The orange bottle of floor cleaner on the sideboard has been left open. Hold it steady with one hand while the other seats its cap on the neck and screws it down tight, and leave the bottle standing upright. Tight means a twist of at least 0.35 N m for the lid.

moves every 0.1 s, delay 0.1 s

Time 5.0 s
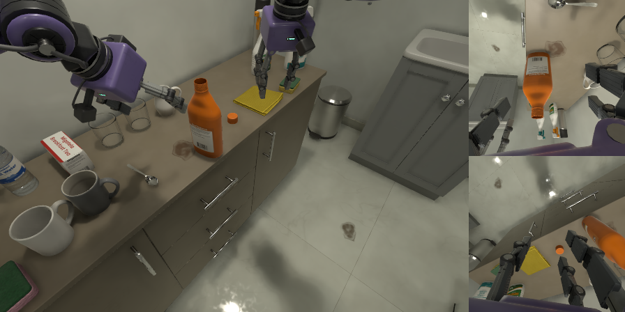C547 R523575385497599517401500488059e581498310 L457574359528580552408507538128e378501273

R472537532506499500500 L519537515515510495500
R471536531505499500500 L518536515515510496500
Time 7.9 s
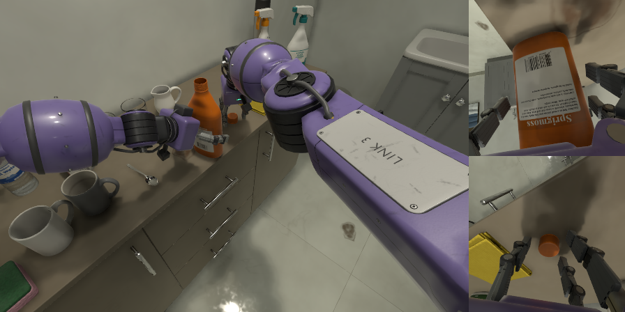C548 R500624418495595530401500484059e524548319 L480610382549556567419500559128e389545292

hold
hold
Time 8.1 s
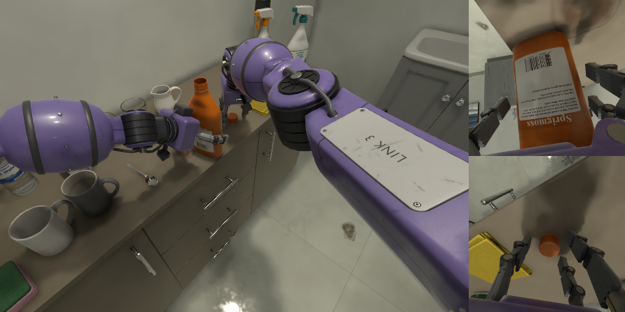C547 R500624418495595531401500484056e525548319 L480610382549556567419500559124e389545292

R500500500500500500460 L501500500500500500460
R500500500500500501466 L501500499500500500460
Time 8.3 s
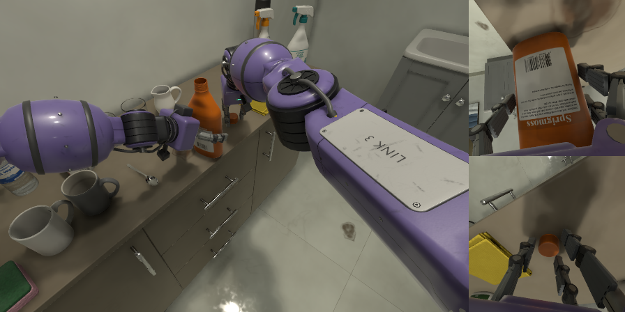C548 R500624418495595531401500484034e525548319 L480610383549556567419500559101e389545292

L501500499500500500490
R500500500500500500500 L501500500500500500490
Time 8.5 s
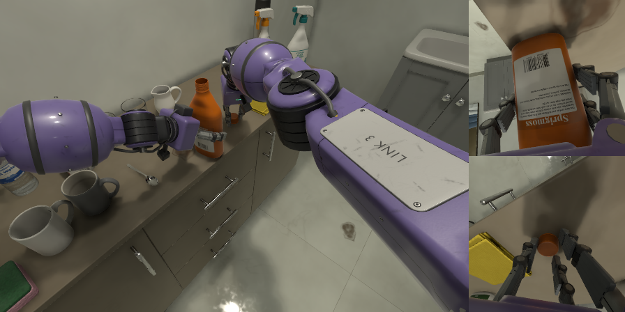C547 R500624418495595530401500484033e526548320 L480610382548556567419499559095e389546292

R500500500 L501500500500500500490
L501500500500500500490
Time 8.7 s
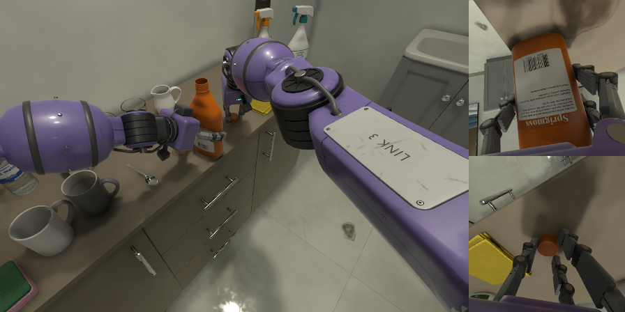C548 R500624418495595531401500484033e526548320 L480610382548556567419499559094e389546292

hold
hold
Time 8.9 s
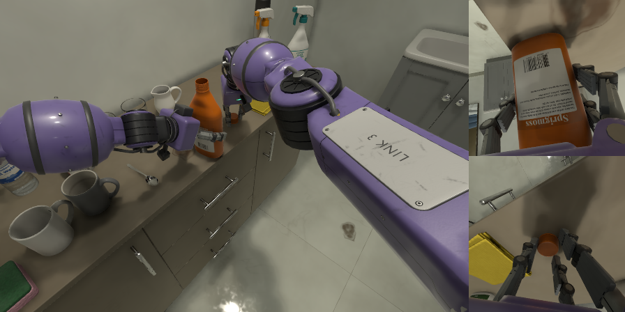C548 R500624418495595530401500484033e526548320 L480610382548556567419499559094e389546292

hold
hold
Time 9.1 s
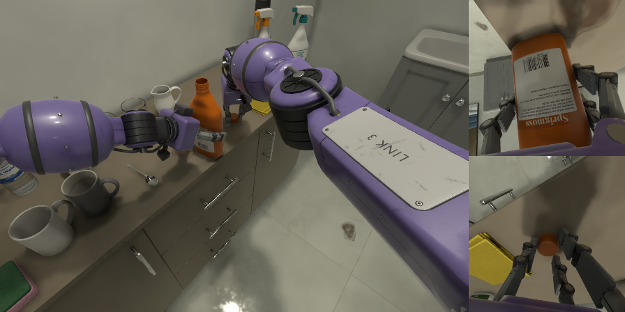C548 R500624418495595530401500484033e526548320 L480610382548556567419499559094e389546292

hold
R500498500
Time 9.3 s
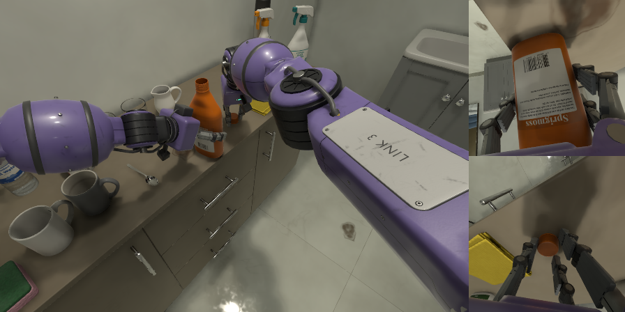C548 R500624418495595530401500484033e526548320 L480610382548556567419499559094e389546292

R500488502
R499476502
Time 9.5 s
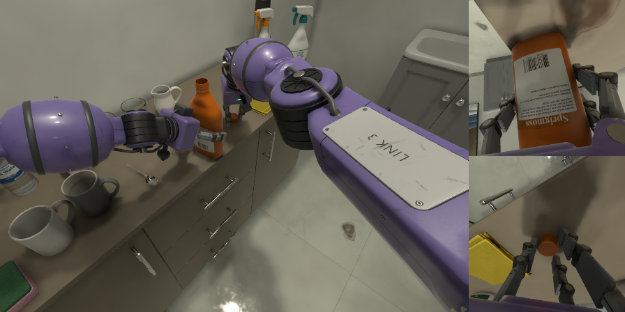C548 R500623418495595530401500484033e527546320 L480610382548556567419499559094e389546292

R497464496
R496456491
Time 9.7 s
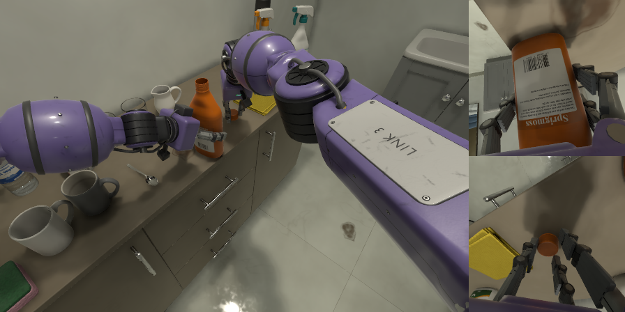C548 R499619418495595531401500484033e529544321 L480610382548556567419499559094e389546292

R495452487
R493453486
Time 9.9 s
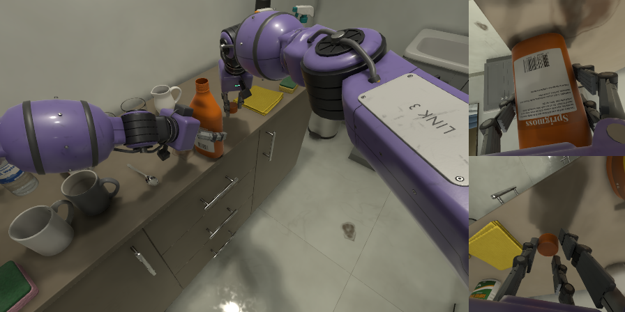C548 R498607416495595531401500484033e540530323 L480610382548556567419499559094e389546292

R492454486
R492454486
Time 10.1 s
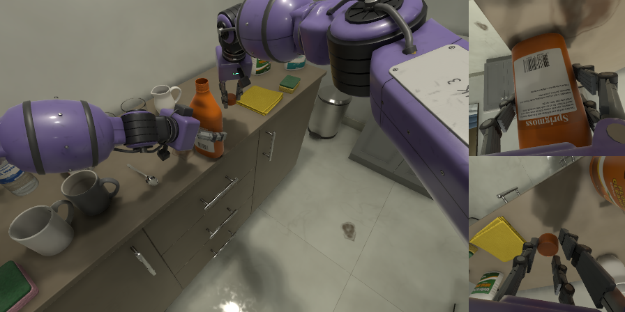C547 R497599414495595531401500484033e543525323 L480610382548556567419499559094e389546292

R492453485
R492453485e505467494 Le500500500
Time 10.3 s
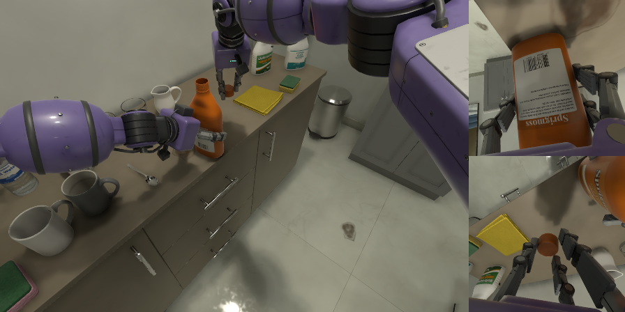C548 R495586410495595531401500484033e547515322 L480610382548556567419499559094e389546292

R491454486
R490455484
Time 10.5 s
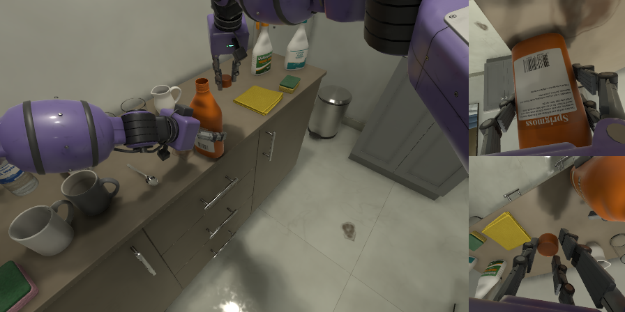C547 R493576406495595531401500484033e548508321 L480610382548556567419499559094e389546292

R489458480
R486462475
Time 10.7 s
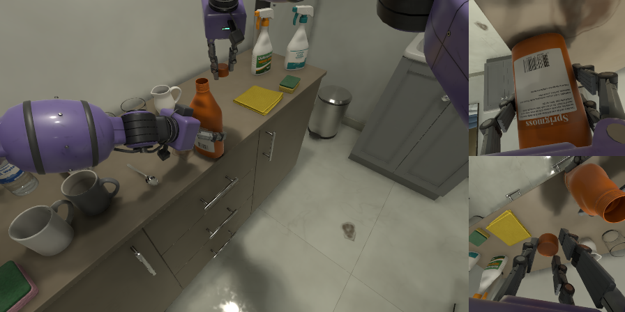C548 R491566403495595531401500484033e549502319 L480610382548556567419499559094e389546292

R482474468
R480487464
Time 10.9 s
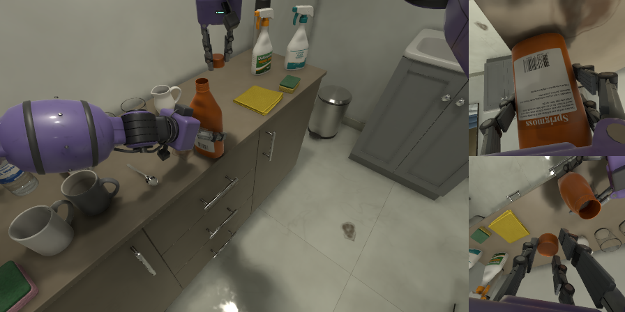C547 R487558397495595531401500484033e550497317 L480610382548556567419499559094e389546292

R482497468
R487501477
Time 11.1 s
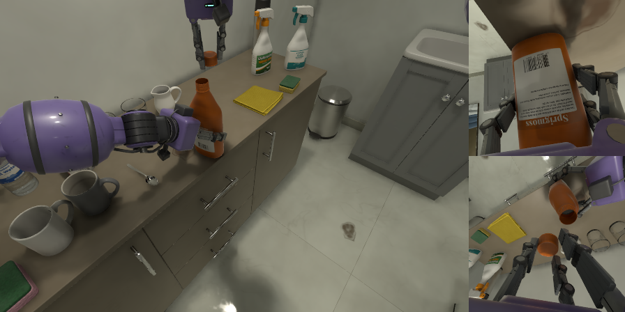C547 R483556389495595531401500484033e551494316 L480610382548556567419499559094e389546292

R491503485e499493497
R494502491e498495498
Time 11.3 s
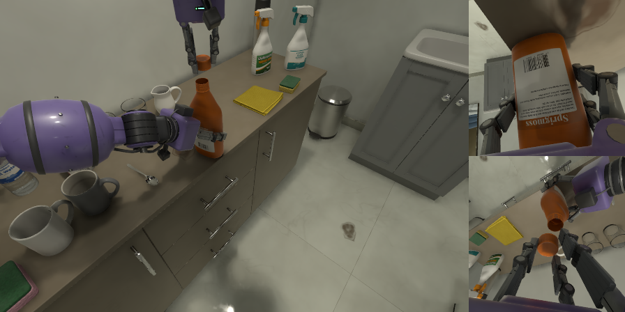C547 R480557384495595531401500484033e551492315 L480610382548556567419499559094e389546292

R497500496
hold
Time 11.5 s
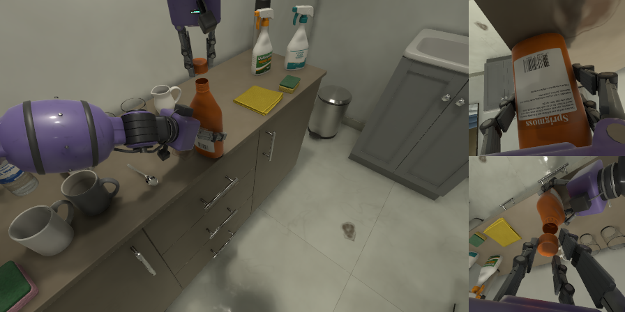C547 R479557383495595531401500484033e551492315 L480610382548556567419499559094e389546292

R500500500
hold
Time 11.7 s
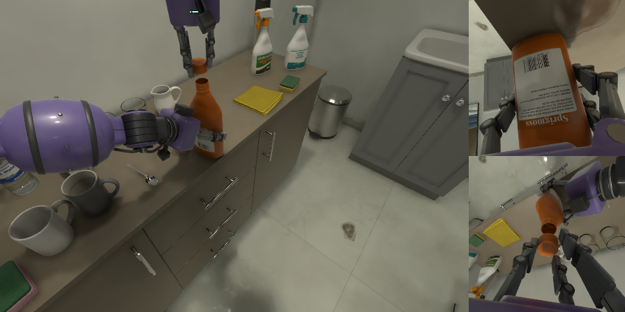C548 R479557382495595530401500484033e551492315 L480610382548556567419499559094e389546292

R500501499
R502504496
R504507493
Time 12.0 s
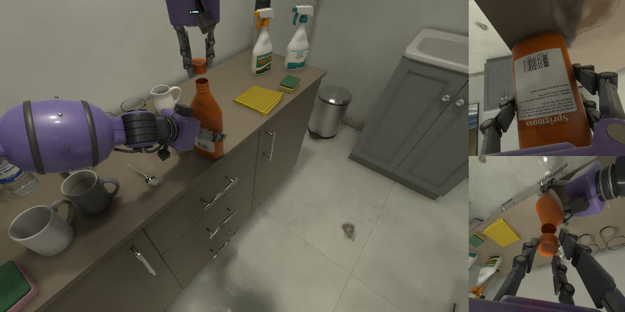C548 R479557382495595530401500484033e551492315 L480610382548556567419499559094e389546292

R504508493
R502509495
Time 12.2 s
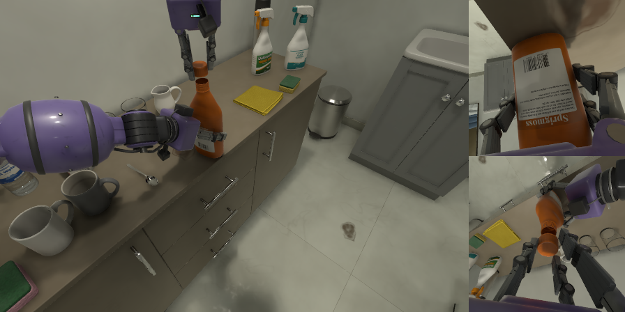C548 R480559381495595531401500484033e552492315 L480610382548556567419499559094e389546292

R501508498
R501506500
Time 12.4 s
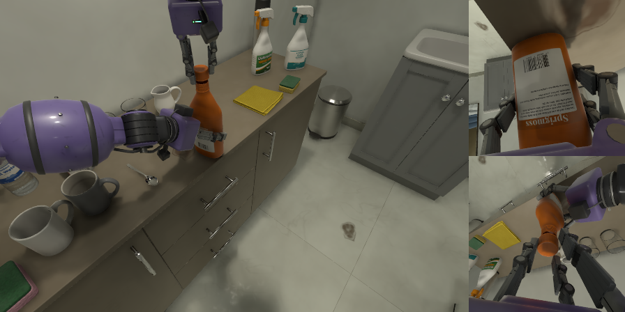C547 R480561379495595531401500484033e554492315 L480610382548556567419499559094e389546292

R500503500
R498502498
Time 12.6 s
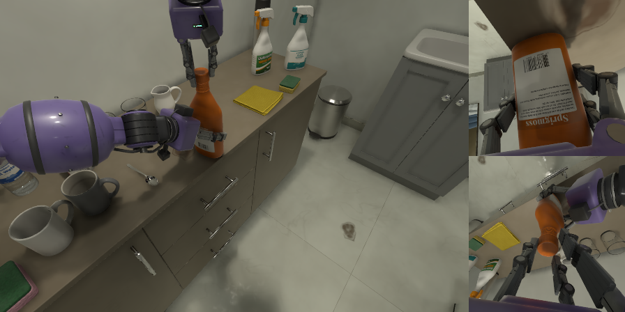C548 R480562380495595530401500484033e554493315 L480610382548556567419499559094e389546292

R499501498
R502501499
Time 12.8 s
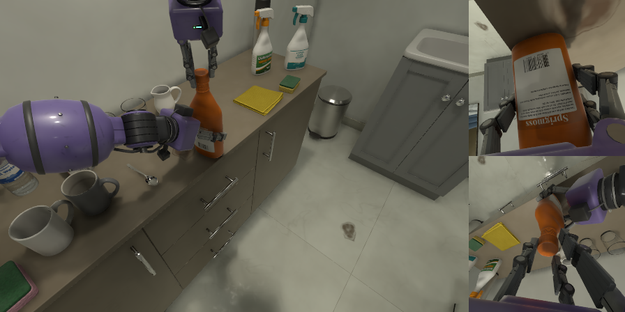C548 R480562379495595531401500484033e554493315 L480610382548556567419499559094e389546292

R502502500
R500503501 L500500500500500499500
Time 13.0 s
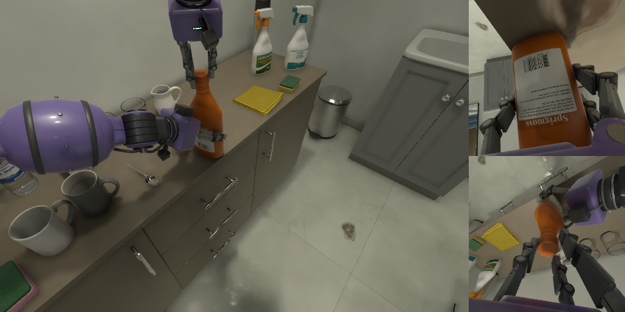C548 R481562379495595531401500484033e554493315 L480610382548557567419499559094e389545292

hold
R499501500
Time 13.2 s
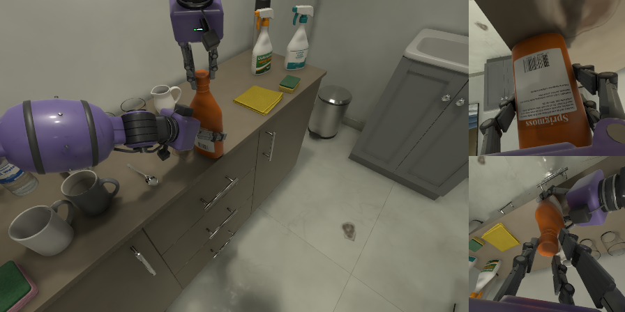C547 R480563379495595530401500484033e554493315 L480610382548557567419499559094e389546292

hold
hold
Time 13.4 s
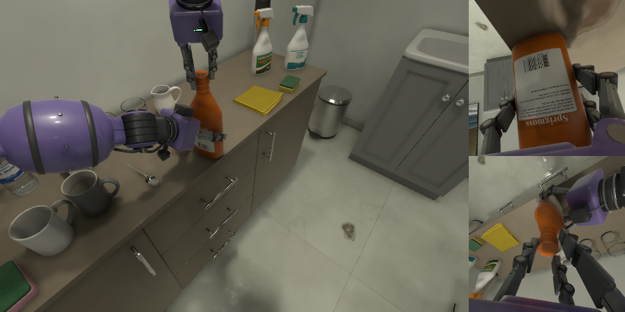C547 R480563379495595530401500484033e554493315 L480610382548556567419499559094e389546292

R500504500
R500508500
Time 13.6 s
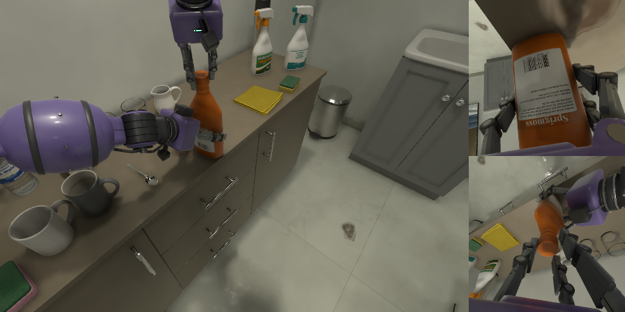C547 R480563379495595530401500484033e554493315 L480610382548556567419499559094e389546292

R500509500
R500507501
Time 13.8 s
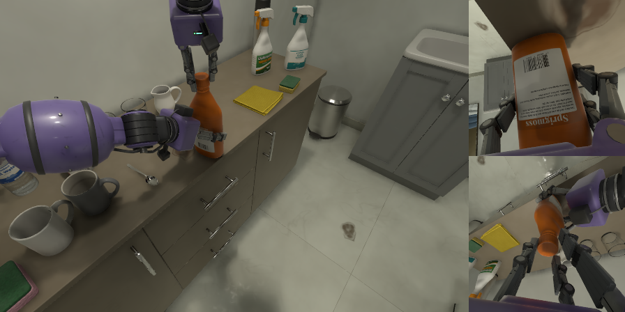C547 R480566379495595530401500484033e554494316 L480610382548556567419499559094e389546292

R500504500
hold
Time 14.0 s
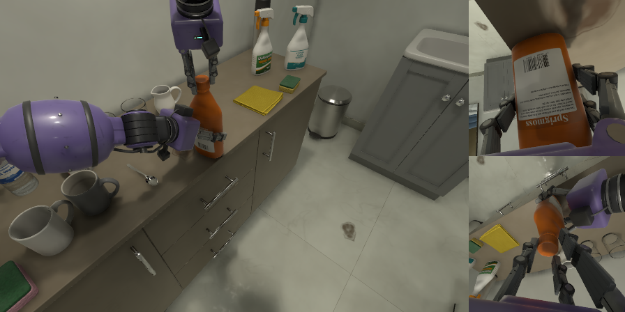C547 R480566379495595531401500484033e554495316 L480610382548557567419499559094e389545292

hold
hold
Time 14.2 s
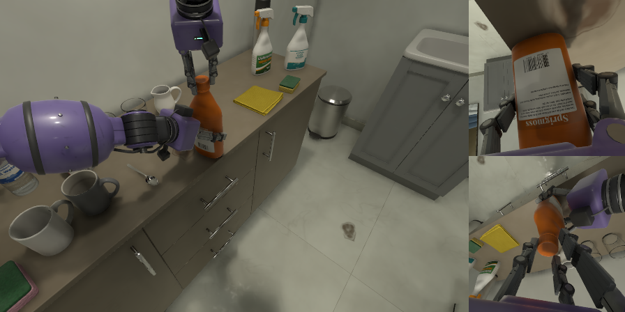C547 R480566379495595531401500484033e554495316 L480610382548556567419499559094e389546292

R500502501500500500512
hold
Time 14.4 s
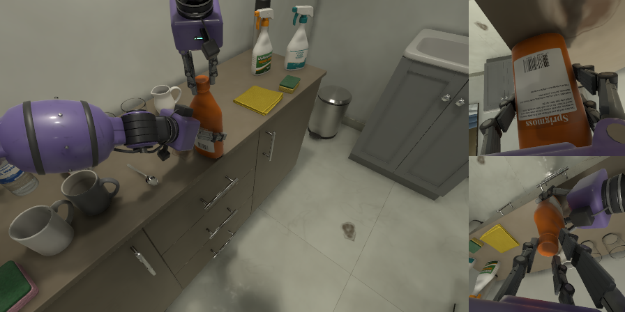C547 R480566379495595531401500484033e554495316 L480610382548556567419499559094e389546292

hold
hold
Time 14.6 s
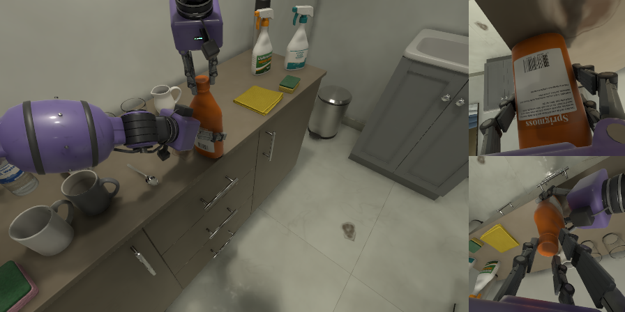C547 R480566379495595531401500484033e554495316 L480610382548556567419499559094e389546292

hold
hold
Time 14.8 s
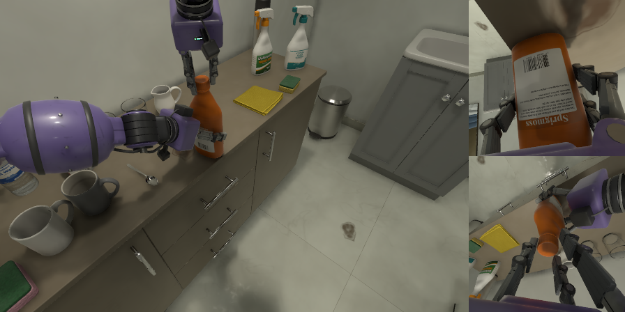C547 R480567379495595531401500484045e554495316 L480610382548556567419499559094e389546292

R500500501496500500500
R501502502489500498500
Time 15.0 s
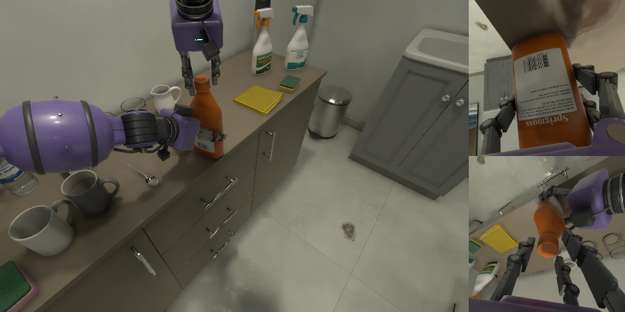C547 R480567379495595530401500484045e553495316 L480610382548556567419499559094e389546292

R501504504484500497500
R500504504483500497500
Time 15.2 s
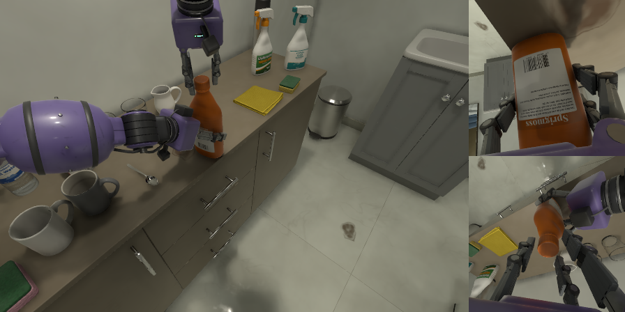C547 R481568380497598520401500484045e548499318 L480610382548556567419499559094e389546292

R500503503486500498500
R500502502490500498500
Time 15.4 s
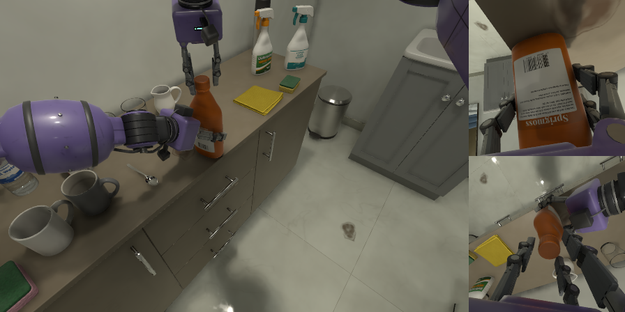C548 R481568381499600507401500484045e542503319 L480610382548556567419500559094e389546292

R501501501494500499500
hold
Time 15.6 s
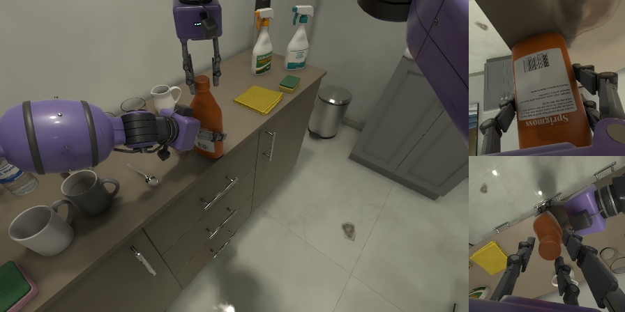C548 R481568381500600500401500484045e539505320 L480610382548556567419499559094e389546292

hold
hold
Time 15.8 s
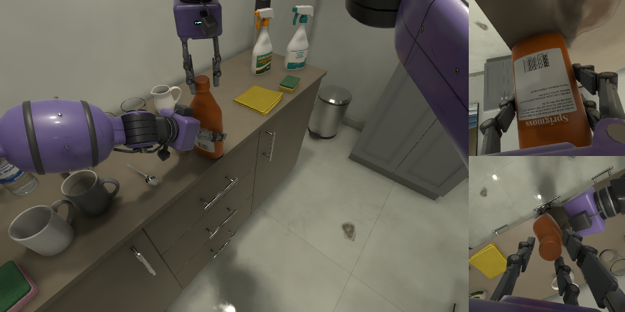C548 R481569381500600499401500484045e539505320 L480610382548556567419500559094e389546292

R500500501501501500478
hold
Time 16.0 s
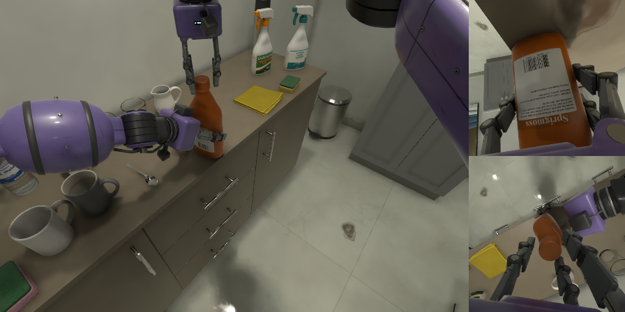C547 R481569381500600500401500484045e539505320 L480610382548556567419499559094e389546292

R500500500500500500500
hold
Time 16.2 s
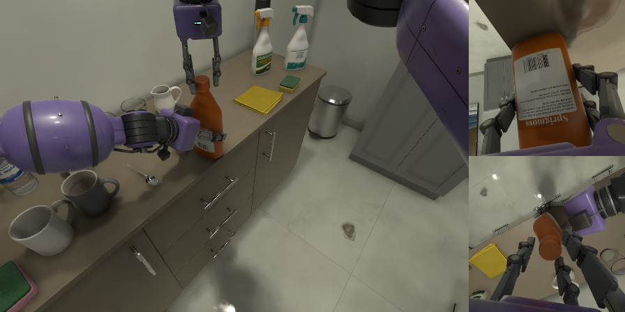C547 R481569381500600500401500485042e539505320 L480610382548556567419499559094e389546292

hold
hold
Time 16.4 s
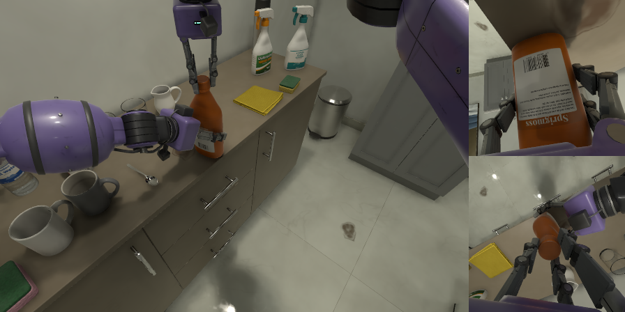C548 R481569381500600500401500484029e539505320 L480610382548556567419499559094e389545292

hold
R501501500500500500494
